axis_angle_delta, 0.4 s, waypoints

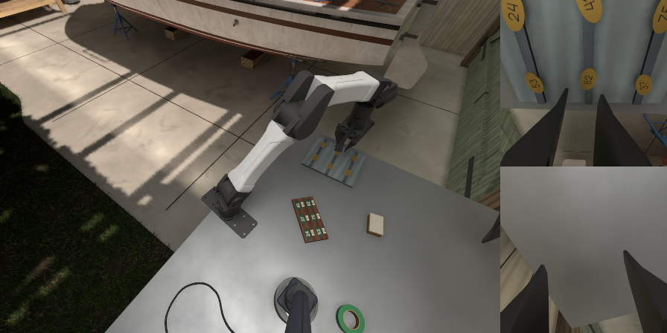R 398 -293 117, 0 2 -100, 2 100 2, 75. L 496 158 55, 20 0 -98, 5 100 1, 30. Camera -106 50 636, 43 40 -81, 68 -73 0

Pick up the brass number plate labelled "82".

left position: 0.2 0.7 -2.7; rotation: -0.10 0.15 0.98 4.0
